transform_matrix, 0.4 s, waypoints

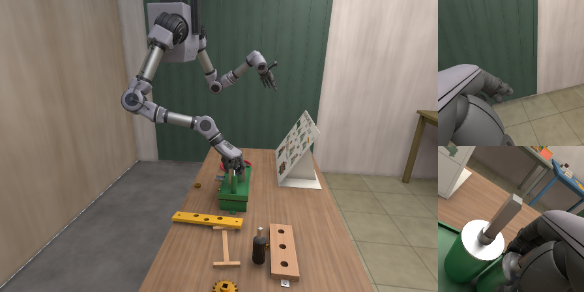R 342 -416 939, 4 0 -100, 98 -19 4, 31, tips 15 23 124, 22 69 126, 5 69 125, -12 43 56, -28 40 51. L 525 368 1171, 49 11 -86, 6 -99 -9, 96, tips 15 12 123, 26 -105 124, 5 -106 125, -16 -106 122, -40 -102 103. Base. Camera 442 -1392 1429, -15 92 -36, 99 16 0
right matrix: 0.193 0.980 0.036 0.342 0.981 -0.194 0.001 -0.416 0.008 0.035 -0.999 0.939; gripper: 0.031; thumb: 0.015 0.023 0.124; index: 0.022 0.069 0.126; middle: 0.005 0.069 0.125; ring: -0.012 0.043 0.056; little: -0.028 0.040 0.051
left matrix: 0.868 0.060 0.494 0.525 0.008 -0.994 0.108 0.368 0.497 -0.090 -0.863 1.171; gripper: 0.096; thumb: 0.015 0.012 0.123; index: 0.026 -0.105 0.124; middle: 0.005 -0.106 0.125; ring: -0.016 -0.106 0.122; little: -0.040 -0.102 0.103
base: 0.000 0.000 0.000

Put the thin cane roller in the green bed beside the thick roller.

right matrix: 0.194 0.980 0.036 0.342 0.981 -0.194 0.001 -0.416 0.008 0.036 -0.999 0.930; gripper: 0.016; thumb: 0.019 0.058 0.111; index: 0.020 0.048 0.119; middle: 0.005 0.052 0.118; ring: -0.012 0.042 0.056; little: -0.027 0.039 0.051
left matrix: 0.867 0.060 0.494 0.525 0.008 -0.994 0.108 0.367 0.497 -0.089 -0.863 1.171
